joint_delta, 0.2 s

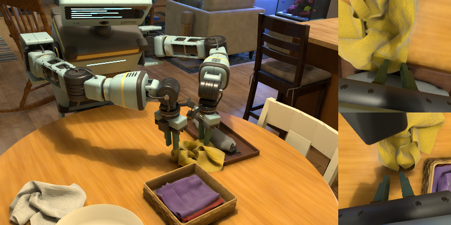R joints 125 -7 -84 45 90 -88 -53, 626 64 76, 1 12 -99, 97 26 4, 24. L joints 135 36 -109 84 100 -78 -46, 597 225 36, 0 0 -100, -100 4 0, 28. Torso joints 293. Base. Camera 1450 -469 717, -75 47 -47, 51 86 5

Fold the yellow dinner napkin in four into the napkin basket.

R499499500498500501499500 L497500498500499504500500 T501 B500500500
